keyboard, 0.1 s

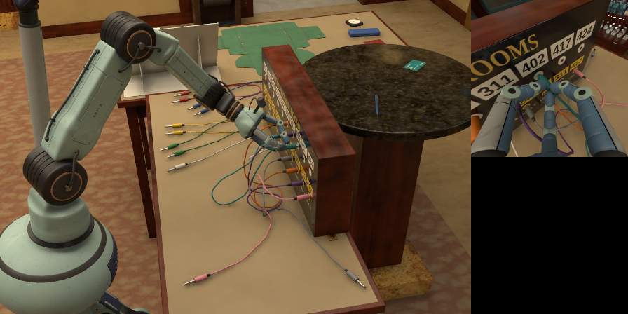R 95 893 1296, 80 48 -37, -60 52 -61, 7, tips 0 -15 147, 8 5 145, -9 5 145. Base. Camera 1085, -2 58 81, 100 4 0

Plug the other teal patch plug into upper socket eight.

> d2 x7
